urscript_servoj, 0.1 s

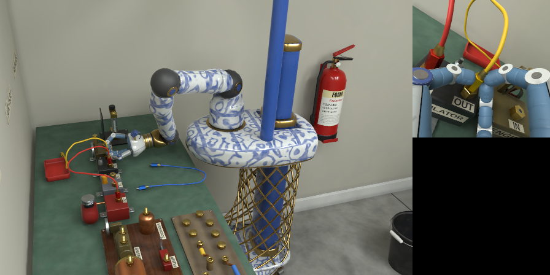R joints -37 68 -25 138 16 -99 116, 543 55 898, 99 11 -12, 11 -99 5, 9, tips 0 -16 132, 11 6 131, -1 9 129. Torso joints 559. Base. Camera 506 1517 1750, -21 -85 -48, -97 22 2
servoj([-0.6413, 1.1930, -0.4368, 2.4074, 0.2845, -1.7258, 2.0308])
rq_move(239)
set_thumb([0.000, -0.016, 0.132])
set_index([0.011, 0.006, 0.131])
set_middle([-0.001, 0.009, 0.129])
set_torso([0.559])
set_base([0.000, 0.000, 0.0000])

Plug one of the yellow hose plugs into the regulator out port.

servoj([-0.6359, 1.2112, -0.4335, 2.3991, 0.2837, -1.7236, 2.0292])
rq_move(240)
set_thumb([0.000, 0.006, 0.115])
set_index([-0.014, -0.007, 0.105])
set_middle([0.014, -0.008, 0.106])
set_torso([0.558])
